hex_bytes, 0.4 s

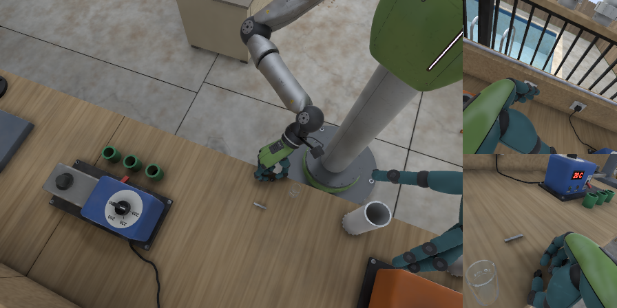R 67 851 244, 1 90 -43, -97 -9 -21, 10, tips 18 29 106, 17 65 108, 6 43 74, -10 40 66, -21 39 60. L 192 410 62, -84 55 -4, -8 -5 100, 96, tips 15 12 123, 21 -106 124, 4 -106 125, -13 -107 122, -28 -104 102. Camera 855, -6 93 36, 100 7 0

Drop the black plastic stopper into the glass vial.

8007FD80E800800800F7A8048477FE8117C3802800800800800800800800800800800800800800800800000800800800800800800800800800800800800800800800
